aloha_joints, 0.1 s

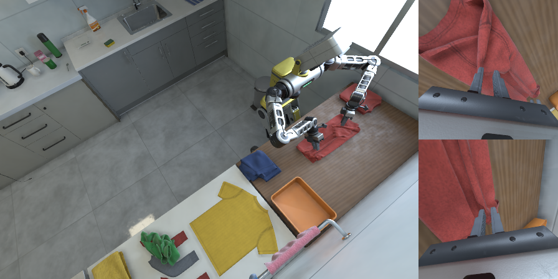R joints 87 39 -113 131 -143 80 14, 402 -124 67, 56 -2 -83, 83 0 56, 13. L joints 76 56 -90 126 73 -70 -76, 378 151 79, 16 -22 -96, 52 -81 27, 21. Torso joints 376. Base. Camera 622 -925 1345, -48 18 -86, 55 82 -14
[1.334, 0.983, -1.566, 2.195, 1.266, -1.230, -1.325, 0.19, 1.524, 0.680, -1.971, 2.286, -2.488, 1.394, 0.242, 0.12, 0.376, 0.000, 0.000, 0.000]

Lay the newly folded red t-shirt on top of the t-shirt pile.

[1.358, 0.905, -1.570, 2.117, 1.311, -1.273, -1.421, 0.23, 1.522, 0.677, -1.938, 2.268, -2.435, 1.411, 0.278, 0.15, 0.376, 0.000, 0.000, 0.000]
